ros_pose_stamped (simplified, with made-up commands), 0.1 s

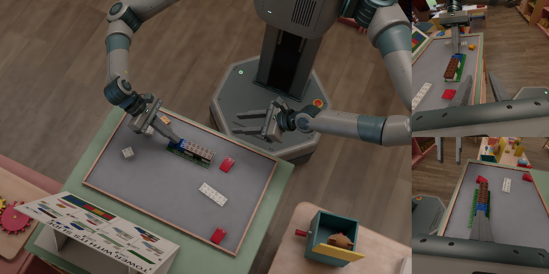R 605 -185 832, 0 74 -67, 100 0 0, 0. L 478 -11 873, 12 -79 -60, -99 -14 0, 46. Base. Camera 1205 195 2365, -39 -17 -91, -43 90 1
right_pose: {position: {x: 0.6048, y: -0.1850, z: 0.8316}, orientation: {x: -0.647, y: -0.645, z: -0.288, w: 0.286}}
right_gripper: {position: 0.0000}
left_pose: {position: {x: 0.4778, y: -0.0110, z: 0.8732}, orientation: {x: 0.677, y: -0.585, z: 0.338, w: 0.292}}
left_gripper: {position: 0.0462}
base: {forward: 0.0000, left: 0.0000, turn_left: 0.000}

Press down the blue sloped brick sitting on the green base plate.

right_pose: {position: {x: 0.6038, y: -0.1851, z: 0.8229}, orientation: {x: -0.652, y: -0.646, z: -0.277, w: 0.284}}
left_pose: {position: {x: 0.4788, y: -0.0116, z: 0.8725}, orientation: {x: 0.677, y: -0.585, z: 0.337, w: 0.292}}
